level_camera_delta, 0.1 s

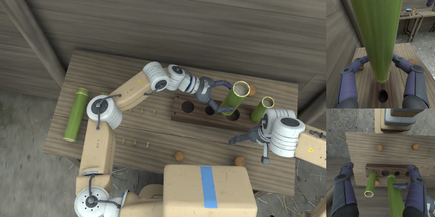R 292 1046 268, 0 100 0, -99 0 17, 126, tips 0 -74 146, 0 74 147. L 246 1120 453, 90 39 -19, -22 4 -97, 48, tips 0 32 145, 0 -32 146. Base. Camera 2091, 0 94 35, 100 0 0

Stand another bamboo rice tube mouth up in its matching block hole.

R501500500 L528513503494494495485t500466487i500548478 B500500500
